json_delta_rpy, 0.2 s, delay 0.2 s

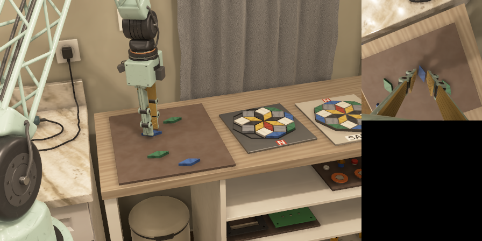R 601 469 46, 0 0 -100, 79 62 0, 37. Camera -43 -733 792, 47 74 -48, 83 -56 -6

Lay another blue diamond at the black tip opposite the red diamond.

{"arm": {"position": {"x": 0.1, "y": 0.1, "z": -1.9}}}
